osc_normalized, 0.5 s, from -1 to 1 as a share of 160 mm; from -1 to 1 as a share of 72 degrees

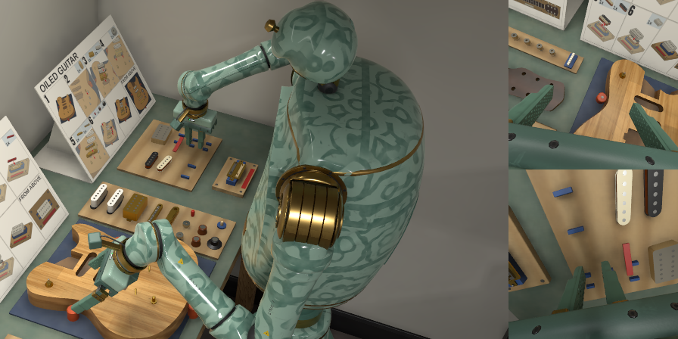R 330 -470 51, -3 -13 -99, 98 -22 0, 25. L 445 181 156, 65 0 -76, 0 -100 -1, 110. Base. Camera 125 1158 1341, 1 -77 -64, -99 -11 11

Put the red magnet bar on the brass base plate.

[0.285, -0.134, -0.100, -0.043, 0.009, -0.005, 0.55, 0.000, 0.000, 0.000, 0.000, 0.000, 0.000, -1.00, 0.000, 0.000, 0.000]
